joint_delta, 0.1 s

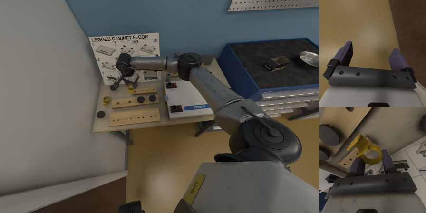R joints 74 39 -81 72 -102 85 -72, 632 -293 917, 1 0 -100, 96 26 1, 45. L joints 24 -10 138 47 5 9 140, 78 361 393, -31 43 -84, 93 31 -19, 94. Torso joints 340. Base. Head -51 62. Camera 201 -50 1470, 30 -37 -88, -78 -63 0

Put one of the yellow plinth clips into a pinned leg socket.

R478611505653505500542490 B500500500 E500500
